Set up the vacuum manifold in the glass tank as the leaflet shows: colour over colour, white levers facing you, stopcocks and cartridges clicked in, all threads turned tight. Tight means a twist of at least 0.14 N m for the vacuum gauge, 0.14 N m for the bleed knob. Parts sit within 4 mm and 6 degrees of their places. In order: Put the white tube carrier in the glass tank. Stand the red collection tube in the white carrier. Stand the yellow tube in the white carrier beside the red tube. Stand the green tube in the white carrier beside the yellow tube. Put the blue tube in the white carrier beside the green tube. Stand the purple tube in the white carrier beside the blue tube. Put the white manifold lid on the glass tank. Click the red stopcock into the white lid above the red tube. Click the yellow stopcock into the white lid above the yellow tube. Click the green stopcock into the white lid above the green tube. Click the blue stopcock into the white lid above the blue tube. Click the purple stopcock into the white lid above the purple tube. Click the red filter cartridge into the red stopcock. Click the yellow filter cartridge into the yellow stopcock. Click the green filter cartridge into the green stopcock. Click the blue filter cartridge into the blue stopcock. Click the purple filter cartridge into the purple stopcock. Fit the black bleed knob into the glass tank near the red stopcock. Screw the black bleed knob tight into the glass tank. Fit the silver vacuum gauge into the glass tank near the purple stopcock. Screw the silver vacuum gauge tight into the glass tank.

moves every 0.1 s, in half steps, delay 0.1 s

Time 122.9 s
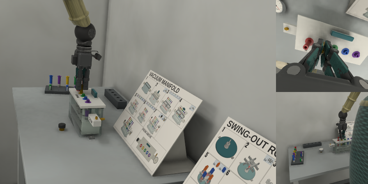C516 R447601596500600500538500407006e401444545

hold
R500508500
R500500500
R500498500
R500498500500500500500
hold
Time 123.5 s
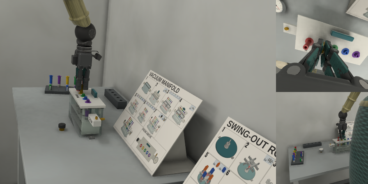C516 R447601596500600500538500407006e401444545

hold
hold
R501500501499500499514
hold
hold
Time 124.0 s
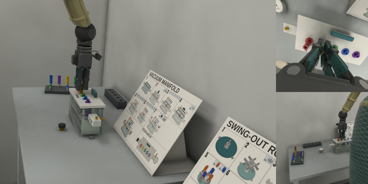C516 R447601596500600500538500408007e401444545

hold
hold
R499500499
hold
hold
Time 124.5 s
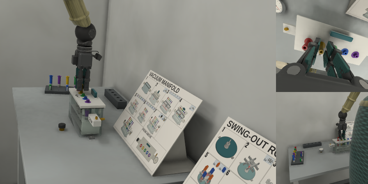C516 R448601596500600500538500407020e401444545

hold
R499482501
R497464503
R492448511
R482448527500500500506
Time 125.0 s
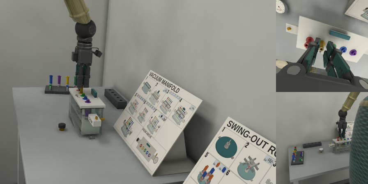C516 R447596596500600500538500407020e399442544

R467472557
R452500584e483502555
R441518601500498500500
R435524610500492500500
R433526613501472501500
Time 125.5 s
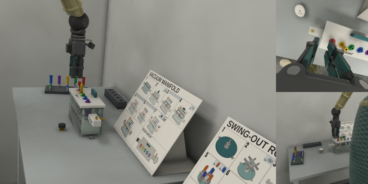C516 R436593616500600500539500408026e392440554

R431526614501450501500
R434526614501440501500
R434526614501438501500
R433526616501438501500e512542559
R431526614503438500500e512546559
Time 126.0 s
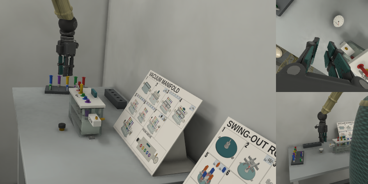C516 R417600647500600499577500436026e391448574

R434526611503440500500e510550562
R434528611501440501500e507554565
R435536610501440501500e505562569
R438546607503442500500e506570572
R444566596503450500500e506578575
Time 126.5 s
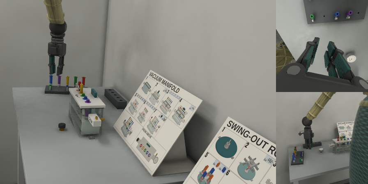C516 R400607675500600499599500483026e392463592

R452582581503456500500
R466572559503468500500
R478550537503480500500e510556532
R492524517501490499500e514532511
Re507512501
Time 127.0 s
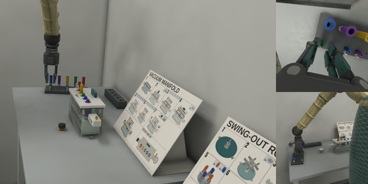C516 R389625695500600499598500519026e394482609

hold
hold
R499516499e514516500
R500532500e528532500
R500536500
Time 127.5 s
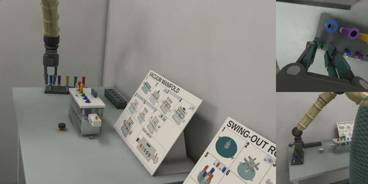C516 R388628695500600500598500520026e396485609

R500528500501500501500
R497520500
R500510500
hold
R500502500
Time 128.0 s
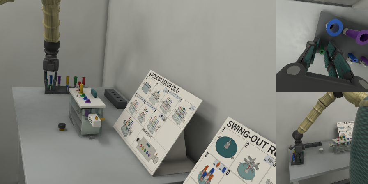C516 R389634695500600500598500520026e398490610

R497500500500500500474
hold
R500500500
hold
hold
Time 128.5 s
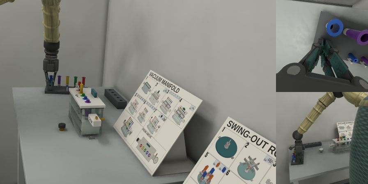C516 R389634695500600500598500520007e398491610

hold
R500482500
R501458496
R511424480500506500500
R522400460500514500500e506426439
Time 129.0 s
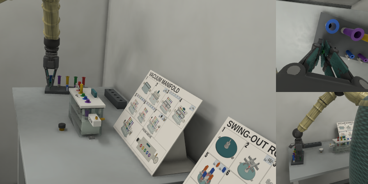C516 R389628694500600500598500519006e398488609

R537400436499524501500e513418421
R552416411499532501500e515420412
R560440394499538501500e515426409
R564458387497542500500e513436412
R567464384497544500500e510442412
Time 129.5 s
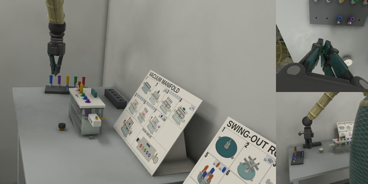C516 R402606672500600501600500491006e401466588

R567466384497542500500e506446411
R567466381497542500500e503450411
R567464381497542500500e501452409
R569464383497544500500e498456410
R567466384499544499500e494460411
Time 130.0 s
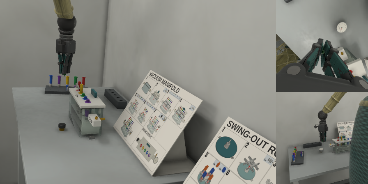C516 R420596641500600501588501453006e402451563

R567466381499544499500e493464410
R566464383499542501500e490468412
R569464383499542501500e487470415
R567466384497544500500e487476418
R564478387497542500500e489482428
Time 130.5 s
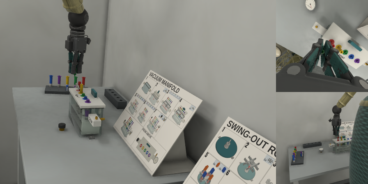C516 R438587609500600501563501422006e401442537

R560494394497538500500e495490445
R548530419499530499500e511506477
R534560444497522497500e526520508
R519564471496512499500e526522525
R506546491
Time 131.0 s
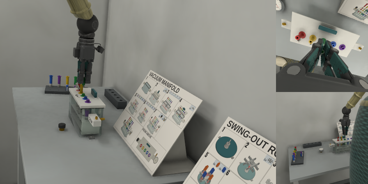C516 R451593587500600500539501408006e403442525

R499522499
hold
R500500500
hold
hold
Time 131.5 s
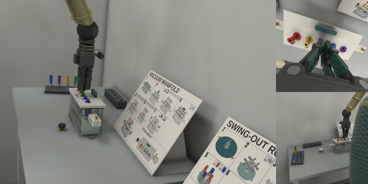C516 R451597586500600500538500408006e405445529

hold
R497498503
R499500504
R499502504
R500504503
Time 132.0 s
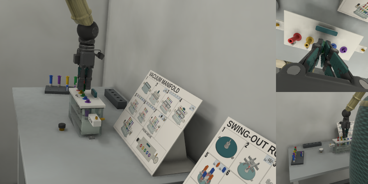C516 R451598587500600500538500408006e405445529

R500508500
R500512500
R499514501
R499514501
R500514500501500499500
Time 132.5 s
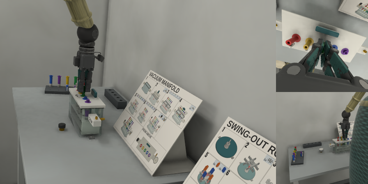C516 R451600587500600500538500408006e407446531

R500514500
R500514500
hold
R500506500
R500496500
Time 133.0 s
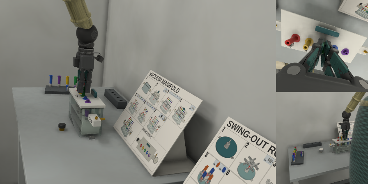C516 R451601587501600500538500408006e407446532

R500494500
hold
hold
R500498503
R500500503500500500514
hold
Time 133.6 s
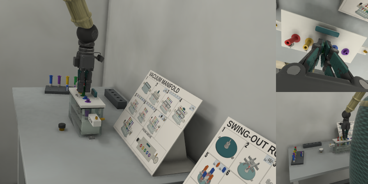C516 R451600587500600500538500408006e406446531

hold
hold
hold
hold
hold
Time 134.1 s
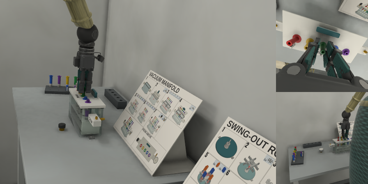C516 R451600587500600500538500408020e407446531

R499482499
R499462501
R493438516
R486428534500500500506
R476452568e476484522
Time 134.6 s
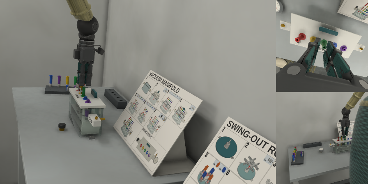C516 R450591589500600501538500408020e402442528

R466490595e491502561
R461520615499498501500e500514592
R460534622500492500500e505524602
R454540625500472500500e514536595
R454540622501454501500
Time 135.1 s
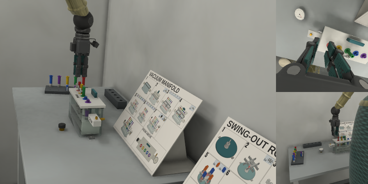C516 R441591617500600499543499410026e399443546

R457542622503444500500
R458542624503440500500
R454540625501440501500
R454540625501440501500e527564573
R456542624503440500500e524570573
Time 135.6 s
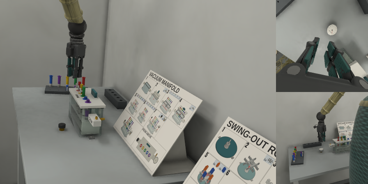C516 R428602651500600499583500444026e405457569

R457542622503442500500e517572575
R456542624503442500500e511578578
R457542622503442500500e506580578
R460550617503444500500e503586578
R465556605503450500500e500588575
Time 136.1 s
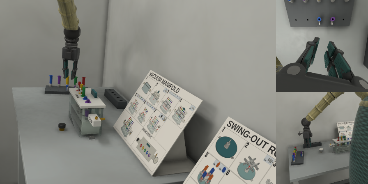C516 R416613684500600499600500495026e409477590

R473558577501462499500e498576559
R482552550501476499500
R493530521503488500500
R499510504
hold
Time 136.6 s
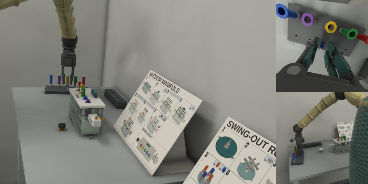C516 R411625700499600500598501520026e408495604

hold
R500514500
R501530499
R501536499
R501530501
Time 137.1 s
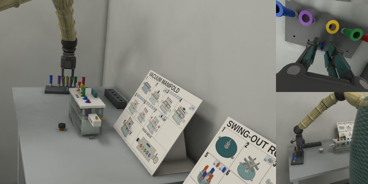C516 R411628699500600500598500520026e409496604

R500520500
R500510500
hold
hold
R500500500499500499474
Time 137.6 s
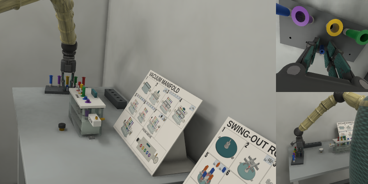C516 R411633699499600500598500520026e409500606

hold
hold
hold
hold
hold
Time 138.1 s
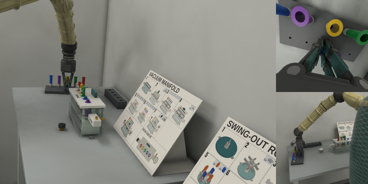C516 R411633699500600500598500520007e408500606

R500484500
R501462496500502500500
R505428483500508500500
R511406463500514500500e505428449
R522402437501526501500
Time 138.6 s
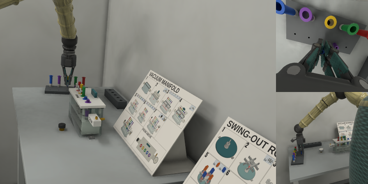C516 R412623697501600500599499516006e408493603

R531416413501538501500
R538438395499546501500
R539454385496550501500
R540464383499552501500e500432419
R543466380499552501500e499436418
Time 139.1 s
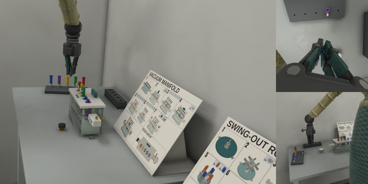C516 R421604671500600501597500477006e408470583

R543468378497552500500e493440421
R543466378497552500500e486442422
R542466379497552500500e482446424
R542466379499554501500e480450423
R542468379499554501500e479454424
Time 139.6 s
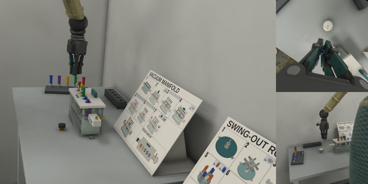C516 R433595638500600501575500434006e405453561

R542466382497552500500e478458428
R543466380497550500500
R543466380497544500500
R542466379497526500500
R542470379497510500500e493482404
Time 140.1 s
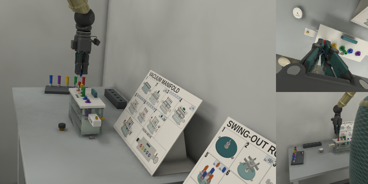C516 R445586606500600501540501408006e399442539

R540488386
R539510396
R528544422
R518568450499500499500
R509564476
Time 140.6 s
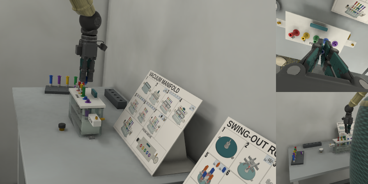C516 R454589580500600500538500407006e401441519

R504544493e524518512
R499520499e514510505
Re504502501
hold
hold
